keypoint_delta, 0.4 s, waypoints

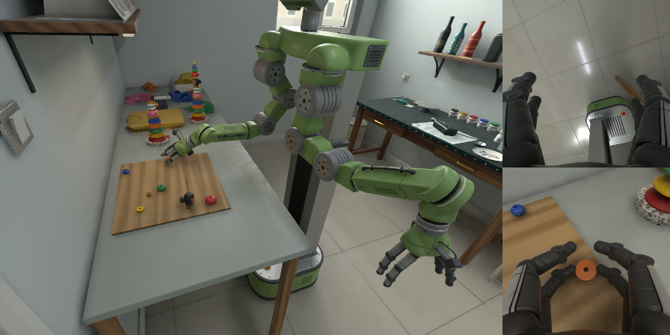R -390 627 1017, -81 57 13, 17 0 99, 22, tips 18 -20 146, 18 18 145, -18 21 146, -18 -22 147. L 435 540 345, 9 98 -17, -100 9 1, 126, tips 18 74 147, 18 -74 147, -18 -74 147, -18 74 147. Base. Camera 664, 2 56 83, 100 -4 0

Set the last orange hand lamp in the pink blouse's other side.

R500492500500500505499500496t500501500i500500500m500495499r500506499 L500500500499500500499499500 B500500500
